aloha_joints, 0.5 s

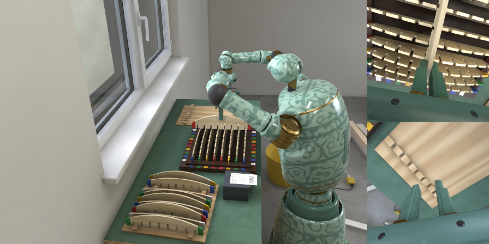R joints 136 50 -114 84 -108 111 -86, 589 -347 181, 0 0 -100, 98 -18 0, 25. L joints 138 11 -107 94 149 -95 120, 493 5 185, -1 0 -100, -27 96 0, 5. Torso joints 165. Base. Camera -97 1543 1001, 42 -79 -45, -90 -44 -6
[2.412, 0.197, -1.862, 1.646, 2.602, -1.657, 2.086, 0.05, 2.373, 0.881, -1.984, 1.460, -1.887, 1.938, -1.499, 0.23, 0.165, 0.000, 0.000, 0.000]

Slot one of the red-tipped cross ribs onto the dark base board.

[2.379, 0.197, -1.875, 1.669, 2.550, -1.619, 2.088, 0.00, 2.373, 0.881, -1.984, 1.460, -1.887, 1.938, -1.499, 0.23, 0.165, 0.000, 0.000, 0.000]
